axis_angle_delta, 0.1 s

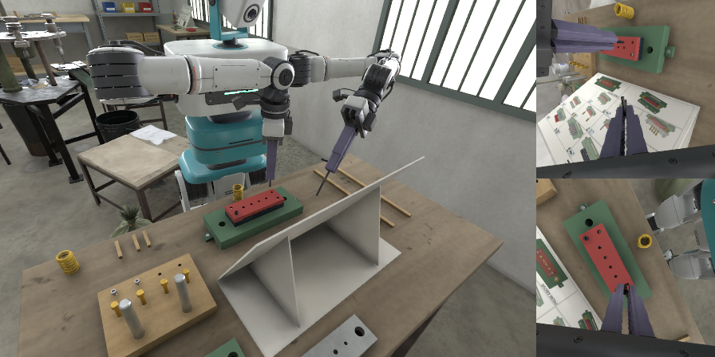R 320 12 128, 1 -1 -100, -88 48 -1, 9. L 417 133 175, 30 -64 -71, -30 64 -71, 4. Base. Camera 854 -282 539, -72 39 -58, 45 89 4

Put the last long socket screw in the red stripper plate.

right position: -0.2 0.7 -1.5; rotation: 0.08 0.01 1.00 8.5; gripper: 0.0
left position: 0.0 0.0 0.0; rotation: -0.95 -0.07 -0.30 0.1; gripper: 0.0
base: 0.0 0.0 0.0
